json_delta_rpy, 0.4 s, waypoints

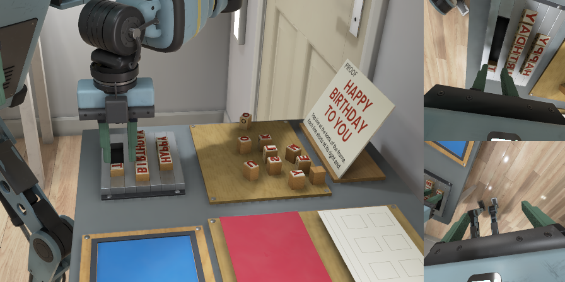R 387 -193 194, 0 0 -100, 0 -100 0, 110. L 434 30 47, 0 0 -100, 70 72 0, 28. Base. Camera 963 -469 493, -50 71 -51, 81 59 4

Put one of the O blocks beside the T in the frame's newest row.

{"right": {"position": {"x": 0.1, "y": 0.3, "z": 0.0}}, "left": {"position": {"x": 70.8, "y": 116.4, "z": 17.2}, "rotation": {"roll": 0.2, "pitch": 0.0, "yaw": 6.3}}, "base": {"forward": -0.1, "left": -0.1, "turn_left": 0.0}}
